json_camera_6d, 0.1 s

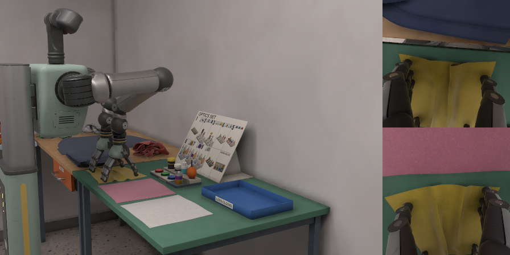R -323 218 1990, -1 99 17, -87 7 -50, 126, tips 0 -78 143, 23 77 146, 0 75 146, -23 75 146. L -413 191 2145, -2 99 16, 87 -7 50, 126, tips 0 79 143, 23 -75 147, 0 -74 147, -23 -74 147. Base. Camera 566, 0 -99 -17
{"right": {"position": [-0.323, 0.218, 1.990], "rotation": [0.501, 0.153, -0.852, -0.865, 0.073, -0.496], "gripper": 0.126, "thumb": [0.000, -0.078, 0.143], "index": [0.023, 0.077, 0.146], "middle": [0.000, 0.075, 0.146], "ring": [-0.023, 0.075, 0.146]}, "left": {"position": [-0.413, 0.191, 2.145], "rotation": [-0.500, -0.150, 0.853, 0.866, -0.068, 0.496], "gripper": 0.126, "thumb": [0.000, 0.079, 0.143], "index": [0.023, -0.075, 0.147], "middle": [0.000, -0.074, 0.147], "ring": [-0.023, -0.074, 0.147]}, "base": [0.000, 0.000, 0.000]}

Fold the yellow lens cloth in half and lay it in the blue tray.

{"right": {"position": [-0.323, 0.219, 1.990], "rotation": [0.501, 0.152, -0.852, -0.865, 0.077, -0.496], "gripper": 0.126, "thumb": [0.000, -0.075, 0.146], "index": [0.023, 0.074, 0.147], "middle": [0.000, 0.074, 0.147], "ring": [-0.023, 0.074, 0.146]}, "left": {"position": [-0.414, 0.192, 2.145], "rotation": [-0.499, -0.152, 0.853, 0.866, -0.071, 0.494], "gripper": 0.126, "thumb": [0.000, 0.075, 0.145], "index": [0.023, -0.074, 0.147], "middle": [0.000, -0.074, 0.146], "ring": [-0.023, -0.076, 0.146]}, "base": [0.000, 0.000, 0.000]}
